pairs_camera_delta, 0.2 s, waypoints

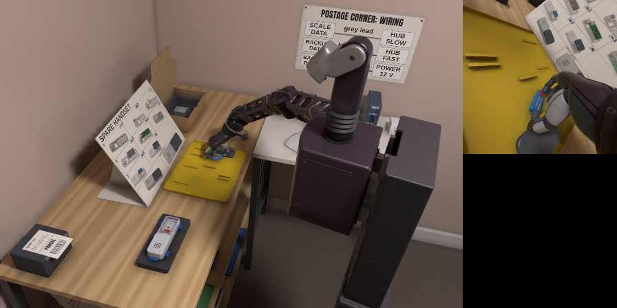R -58 15 1615, -3 80 60, -96 14 -23, 26, tips 13 13 91, 13 66 91, 5 37 54, -8 34 49, -18 34 44. Base. Camera 1003, 4 -80 -60

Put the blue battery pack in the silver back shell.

position x=-8 y=-28 z=-33 rotation rx=+3.4 ry=-3.8 rz=+1.1 grip=-15 thumb thumb_x=+0 thumb_y=+8 thumb_z=-1 index index_x=+1 index_y=-9 index_z=-2 middle middle_x=+0 middle_y=+1 middle_z=-1 ring ring_x=+0 ring_y=+1 ring_z=-2 little little_x=+0 little_y=+1 little_z=-1 | base forward=+0 left=+0 turn_left=+0.0
